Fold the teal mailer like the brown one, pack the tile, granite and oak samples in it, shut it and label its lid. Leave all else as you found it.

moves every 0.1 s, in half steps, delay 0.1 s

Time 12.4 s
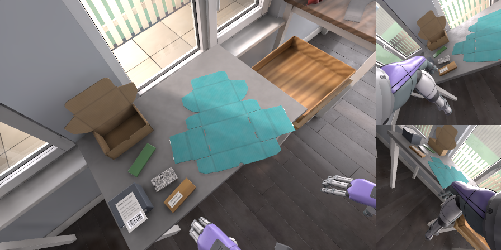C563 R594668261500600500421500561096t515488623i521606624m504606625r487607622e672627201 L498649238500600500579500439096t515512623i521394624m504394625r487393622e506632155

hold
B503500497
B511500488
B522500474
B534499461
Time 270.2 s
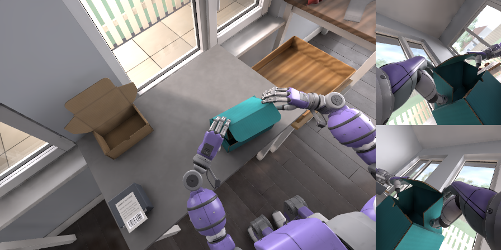C563 R554667348412546515453412497053t515515624i521584625m504583625r487582621e645679283 L510667325539547579470588463057t515488624i521415625m504416625r487418621e509679214

R517518492524496483500t500490500i500504500m500505500r500507500 L496518482502504530500i500496500m500496501
R511522493521496489500i501505500 L498522484505504524500
R511524491519494494500i501504500 L503522488506504517500i500498500
R505516493512496499500 L503516492505504509500
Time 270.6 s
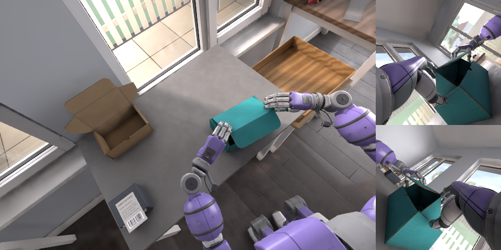C563 R558672347418553522443421479064t515508624i521588625m504586625r487586622e649678283 L509672321530553579450579466065t515493624i521411625m504413626r487413621e506678210

Li500501500
Ri501499500 Li500502500
hold
R502498502498500498500t500504500i500501500m500497500r500497500 L498498500498500498500t500503500i501499500m500497500r500496500
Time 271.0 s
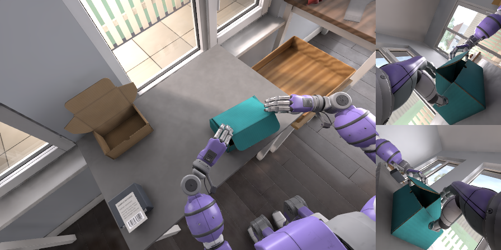C563 R559673346418552522443421476066t515507624i521589625m504587625r487587621e649678283 L509673320530553580447578468066t515493624i520411625m504413626r487413621e507678210

R503484510492502497500t500506500m500492500r500491500 L490484503491496495500t500509500i501492500m500491500r500490500
R509468521483506494500m500495500r500495500 L479466507485492490500t500514500i501485500m500486500r500488500
R522460536479508490500t500505500m500495500r500495500 L460458505480492488500t500515499i500487499m500485500r500489500
R535456542479508490500t500504500m500496500r500496500e542466545 L442460501481492490500i500492498r500492500
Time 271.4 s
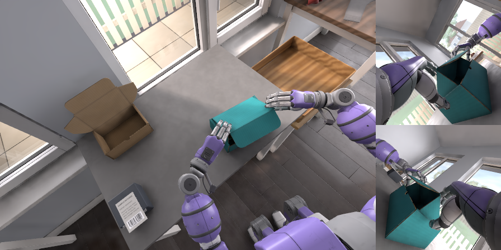C563 R561668350421558520439422486058t515513624i521591625m504580625r487581622e653675288 L505668321530558576453578459095t515508624i522396625m504399626r487400622e501675210

R542448529481508492500t500504500m500496500 L429474498476498501500i500498499r500494500
R540432511483508496500i500498500m500499500r500501500 L422484503471506509500i500497499r500496500
R523428491483508496500t501515498i500490500m500496499r500501500 L427492517469510512500t500501500
R504426479481508496500t500501500i500496500m500499500r500499500 L438500534469510512500
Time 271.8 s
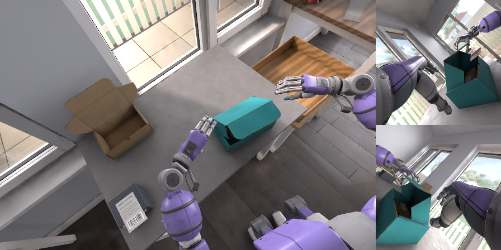C563 R568655353425564516435424499047t516520624i521586625m504576625r487579622e662667294 L490664322529573562449567446096t515512623i521395625m504394626r487394622e485666215

R484428468481508496500i500493500 L455514548469510514500
R469428459481508496500i500495500 L467524558468510516500
R456440455484508498500m500501500 L481538563467510514500
R446450452482508498500t500504500m500499500 L492548565467510514500
